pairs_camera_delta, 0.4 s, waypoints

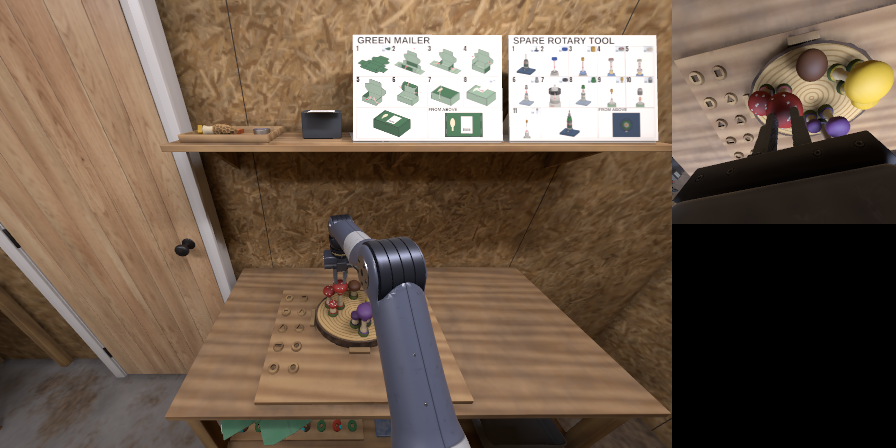R 15 201 806, 0 87 49, 100 -4 8, 20. Base. Camera 760, 0 -87 -49

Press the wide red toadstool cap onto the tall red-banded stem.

position x=+0 y=+0 z=+0 rotation rx=-0.2 ry=-0.1 rz=+0.2 grip=+1 | base forward=+0 left=+0 turn_left=+0.0
